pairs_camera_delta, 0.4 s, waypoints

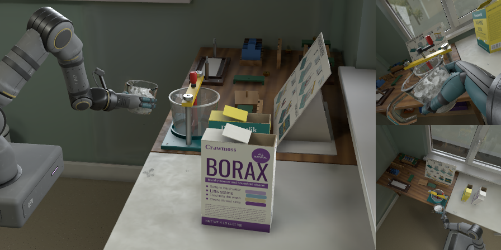R -145 -81 1782, 33 -8 94, 92 25 -30, 80, tips 8 -11 102, 18 84 105, 2 81 106. Base. Camera 821, -1 -91 -42

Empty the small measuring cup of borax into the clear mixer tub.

position x=+10 y=-41 z=+66 rotation rx=+5.4 ry=-16.6 rz=+2.1 grip=-15 thumb thumb_x=+5 thumb_y=+44 thumb_z=+2 index index_x=-1 index_y=-28 index_z=+1 middle middle_x=+1 middle_y=-24 middle_z=-4 | base forward=+0 left=+0 turn_left=+0.0
